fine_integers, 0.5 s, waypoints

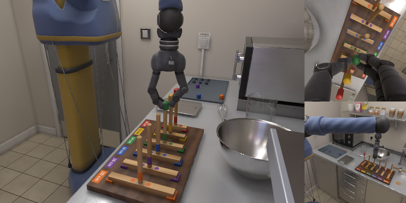R 661 -665 205, -1 -1 -100, -97 -25 2, 13, tips 0 -19 176, 15 18 177, -15 15 177. Base. Camera 808 -1371 498, -25 89 -38, 96 27 0
66142,-66484,20517,24762,-19112,-113,1295,0,-1934,17579,1517,1757,17750,-1517,1466,17716,0,0,0

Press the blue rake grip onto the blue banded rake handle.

66498,-63857,24178,24777,-19126,-101,3177,0,-2903,17684,1517,2713,17849,-1517,2722,17820,-1,2,0
